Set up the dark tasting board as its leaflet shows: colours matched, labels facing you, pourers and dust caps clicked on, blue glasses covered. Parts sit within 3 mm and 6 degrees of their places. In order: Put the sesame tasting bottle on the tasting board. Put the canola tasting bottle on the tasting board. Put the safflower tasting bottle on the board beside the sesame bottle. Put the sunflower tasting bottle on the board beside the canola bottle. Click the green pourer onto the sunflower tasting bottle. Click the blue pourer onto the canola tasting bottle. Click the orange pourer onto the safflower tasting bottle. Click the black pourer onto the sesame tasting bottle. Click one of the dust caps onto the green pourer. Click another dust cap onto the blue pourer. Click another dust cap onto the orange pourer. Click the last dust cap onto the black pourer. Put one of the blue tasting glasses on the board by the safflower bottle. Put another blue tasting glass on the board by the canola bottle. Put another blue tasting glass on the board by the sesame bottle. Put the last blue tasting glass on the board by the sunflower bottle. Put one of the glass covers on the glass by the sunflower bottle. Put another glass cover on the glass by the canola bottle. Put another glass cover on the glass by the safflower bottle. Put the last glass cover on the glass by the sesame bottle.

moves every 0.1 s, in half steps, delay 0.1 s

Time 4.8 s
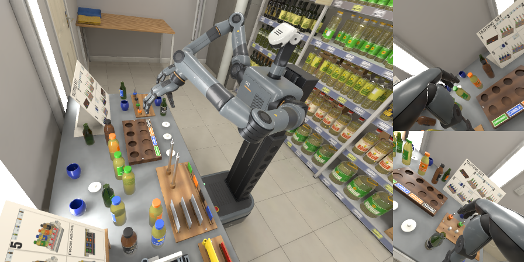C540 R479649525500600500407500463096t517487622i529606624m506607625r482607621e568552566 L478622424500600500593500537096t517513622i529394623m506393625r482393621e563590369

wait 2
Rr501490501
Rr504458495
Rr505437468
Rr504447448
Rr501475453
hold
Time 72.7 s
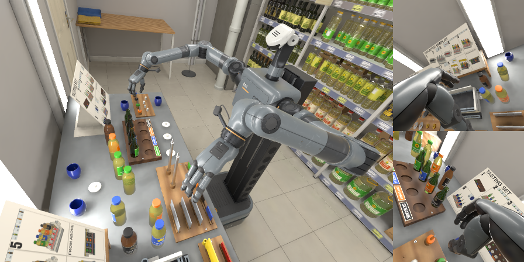C540 R432667520500600499437499422035t517521623i526572625m506573625r487540567e528598566 L521613329500600500569500573096t517513622i529394623m506393625r482393621e626583340

R493568547500498500500
R496556527
R499540510e491514492
R499518501501500501500
R500504500
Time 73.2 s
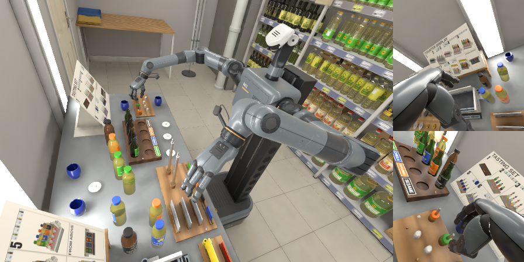C540 R430684531500600500438500422035t517521623i526572625m506573625r487540567e525606564 L521613329500600500569500573096t517513622i529394623m506393625r482393621e626582340

hold
hold
R500506500
R500512500
R500522500
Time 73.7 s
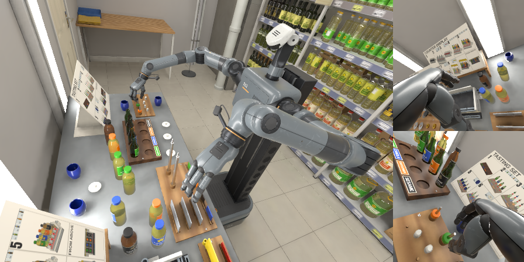C540 R430685531499600500438500422035t517521623i526572625m506573625r487540567e525606564 L521613329500600500569500573096t517513622i529394623m506393625r482393621e626582340

R500528500
R500530500
R500530500
R500528500
R500522500
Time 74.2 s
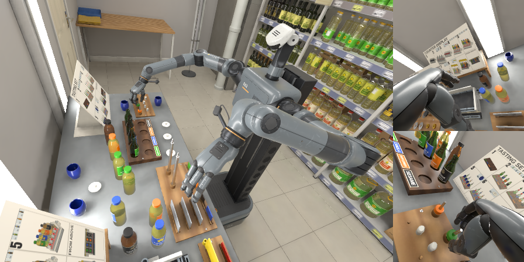C540 R430692531499600500438500422035t517521623i526572625m506573625r487540567e524610562 L521613329500600500569500573096t517513622i529394623m506393625r482393621e626582340

R500514500
R500510500t500503500i500497500m500497500
R500506500t500505500i500495500m500495500
R500504500i500495500m500495500
Rt500504500i500495500m500495500
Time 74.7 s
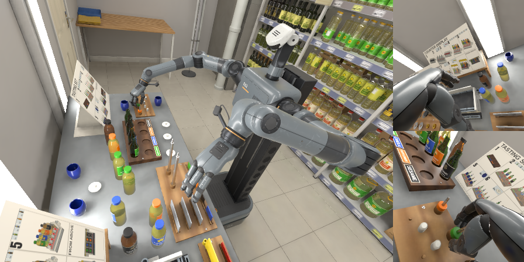C540 R430696531499600500438500422030t517523623i526570625m506570625r487540567e524613561 L521613329500600500569500573096t517513622i529394623m506393625r482393621e626582340

Rt500503500i500495500m500495500
Rt500503500i499495500m500495500
Rt500503500i499495500m500495500
Rt500499500i500499500m500495500
Rt500504499i500497499m500498499
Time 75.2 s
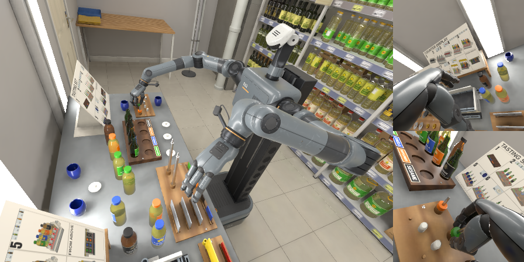C540 R430696531499600500438500422020t517527624i525563625m506563625r487540567e524613561 L521613329500600500569500573096t517513622i529394623m506393625r482393621e626582340

Rt501512497i500494498m500495497r500500498
Rt501518495i499491497m500494496r500500497
Rt501513497i499494498m500495498
Rt501513497i499492498m500493498r500500497
R500498500r500500497
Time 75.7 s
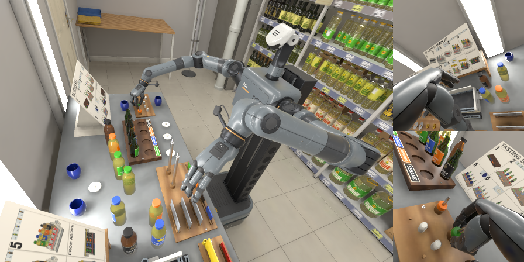C540 R430696531499600500438500422017t517529623i525563625m506563625r487540564e524613561 L521613329500600500569500573096t517513622i529394623m506393625r482393621e626582340

R500490500t502514496m500492497
R500480500r500500497
R501458499t502515496i499492497
R503436492i499491497r500500497
R506422477r500501498
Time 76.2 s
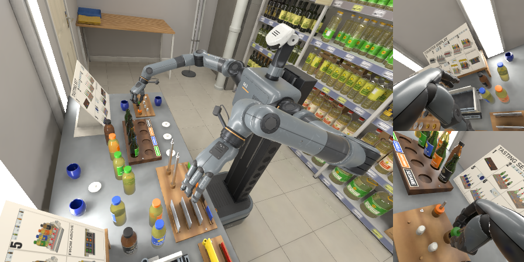C540 R430688530499600500438500422017t517529623i525562625m506562625r487540559e525608563 L521613329500600500569500573096t517513622i529394623m506393625r482393621e626582340

R508416460t502516495r500501498e509452511 Le500502500
R510414448t502517495i499491497m500492496e504452507
R513414439t502519494i499490497m500491496r500501499
R514418435
R514422432r500501499
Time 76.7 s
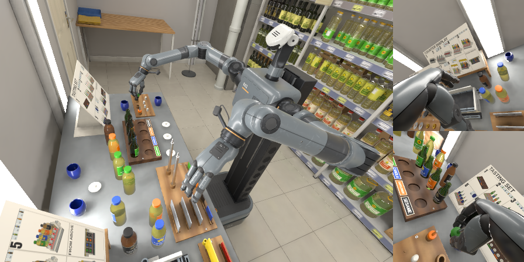C540 R433665516499600500438500422016t517529623i525562625m506562624r487542557e528597566 L521613329500600500569500573096t517513622i529394623m506393625r482393621e626583340

R515434422r500501499
R517446412
R517454404500500497500
R517458401
R518462400e476492473
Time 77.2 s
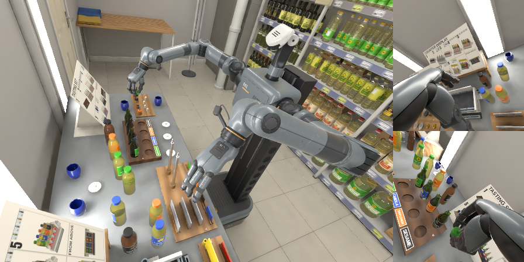C540 R437651495500600501438501422016t517529623i525562625m506562624r486543556e526594564 L521613329500600500569500573096t517513622i529394623m506393625r482393621e626583340

R519466398
R519472398
R519482395
R519486395
R519488395
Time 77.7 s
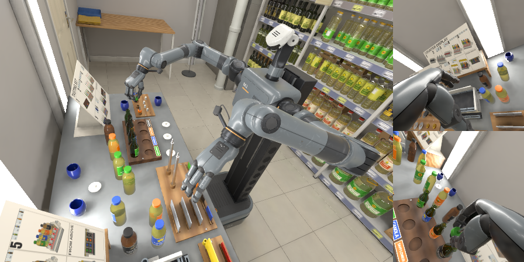C540 R442644467500600501438501422016t517529623i525562625m506562624r486543556e518594554 L522613329500600500569500573096t517513622i529394623m506393625r482393621e626583340

R519492392
R519496395e466504435
R519506398e470504434
R519520401
R518534405
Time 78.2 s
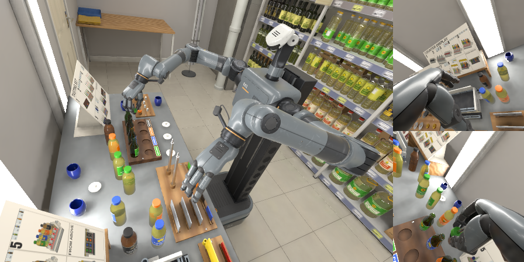C540 R448644436501600501438501422016t517529623i525562625m506562624r486543556e507598534 L522614329500600500569500573096t517513622i529394623m506393625r482393621e626583340

R515538411
R512546428499500501500
R511548446
R507546470
R503536492
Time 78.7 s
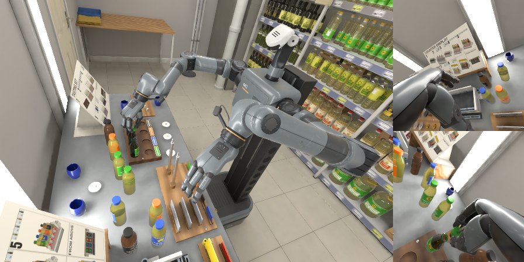C540 R451656418501600500438501422016t517529623i525562625m506562624r486543556e504605520 L521614329500600500569500573096t517513622i529394623m506393625r482393621e626583340

R499518501
R500506500
hold
hold
R501504501499500499500
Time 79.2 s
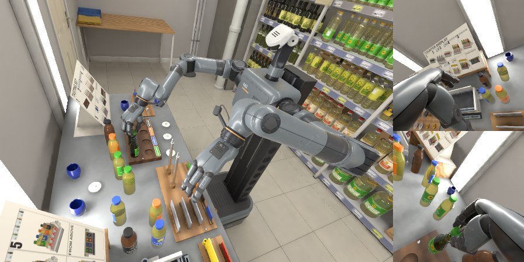C540 R451658418500600500438500422016t517529623i525562625m506562624r486543556e504606520 L521613329500600500569500573096t517513622i529394623m506393625r482393621e626583340

R503508503
R503512503496500499500
R501514501e500500503
R500514500
R499512499
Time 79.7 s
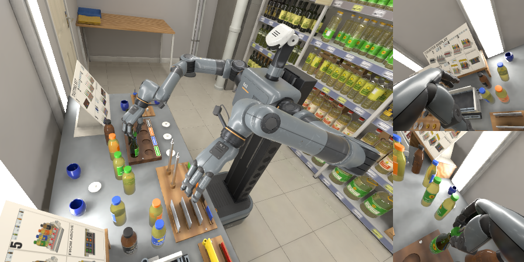C540 R451661419501600498438499422016t517529623i525562625m506562624r486543556e504607521 L521613329500600500569500573096t517513622i529394623m506393625r482393621e626583340

R499512499
R497510500
R497512500
R497512500
hold
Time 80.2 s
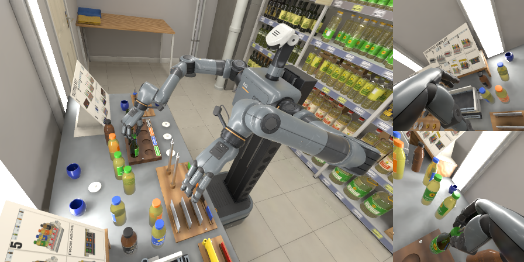C540 R451665418501600498438499422016t517529623i525562625m506562624r486543556e504608520 L521613329500600500569500573096t517513622i529394623m506393625r482393621e626583340

hold
hold
hold
R501506501
R504514501
R503518500
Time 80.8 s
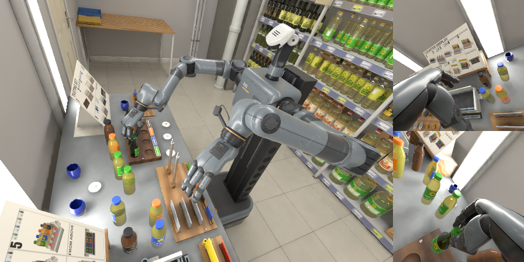C540 R451666418501600498438499422016t517529623i525562625m506562624r486543556e504609520 L521613329500600500569500573096t517513622i529394623m506393625r482393621e626583340

R500518500
R500518500
R503520500
R501520501
hold
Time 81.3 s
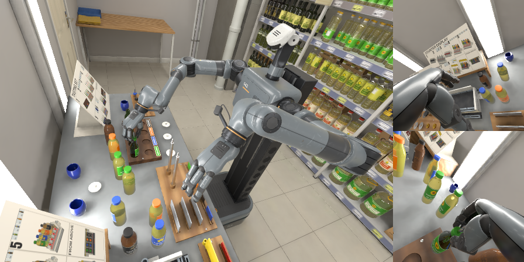C540 R451668418500600497438498422016t517529623i525562625m506562624r486543556e505610520 L522613330500600500569500573096t517513622i529394623m506393625r482393621e626582340

R501508501
R501496501
R500490500
R500486500t503518494i499489496m500492497
hold
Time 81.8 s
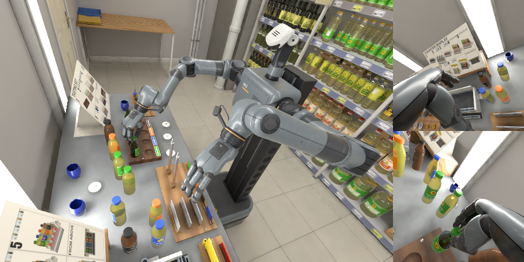C540 R451667418501600498438499422016t517529623i525562625m506562624r486543556e504610520 L521614329500600500569500573096t517513622i529394623m506393625r482393621e626583340

hold
hold
R500498500
hold
hold
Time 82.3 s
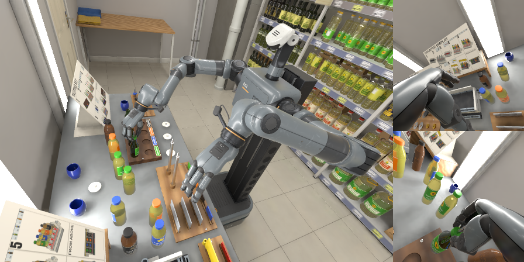C540 R451666418501600498438499422016t517529623i525562625m506562624r486543556e504609520 L521613329500600500569500573096t517513622i529394623m506393625r482393621e626583340

R501496501
hold
hold
hold
R500498500500492500500
R500498500500486500500
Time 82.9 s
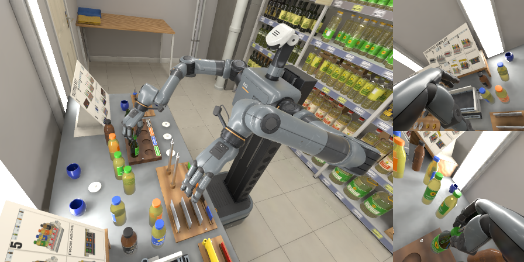C540 R451666418501600498438499421016t517529623i525562625m506562624r486543556e505609520 L521613329500600500569500573096t517513622i529394623m506393625r482393621e626583340

R501502499
R503508500
R501512501
R500510500t502514496i499492497m500494497
Rt501505499i500497499m500498499
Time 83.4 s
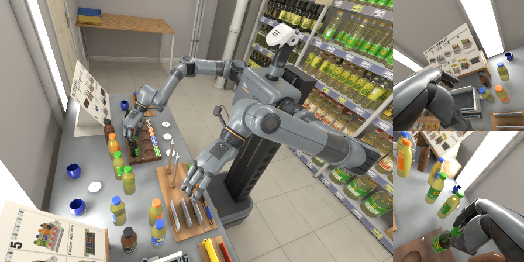C540 R451668418501600498443499418016t517529623i525562625m506562624r486543556e505610520 L521613329500600500569500573096t517513622i529394623m506393625r482393621e626583340

Rt500499500i500501500m500501500
R501500501t500499500i500501500m500501500
Rt500498500i500502500m500502500
Rt500498500i500502500m500502500
Rt500495500i501507500m500507500r500499502
Rm500507500r500499505
